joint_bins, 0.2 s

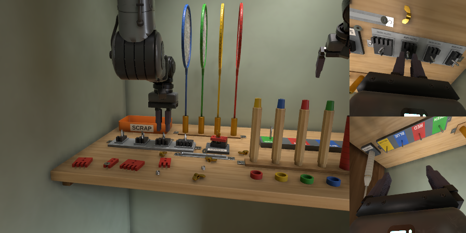R joints -2 18 0 123 -69 -79 88, 461 -256 268, 57 -8 -82, 16 99 2, 94. L joints 1 0 8 88 -11 -89 3, 436 286 71, 0 0 -100, 0 100 0, 20. Torso joints 533. Base. Camera -450 80 318, 96 18 -22, 19 -98 1

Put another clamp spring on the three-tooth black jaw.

128 128 128 128 128 128 128 255 110 124 129 153 127 121 128 73 128 128 128 128
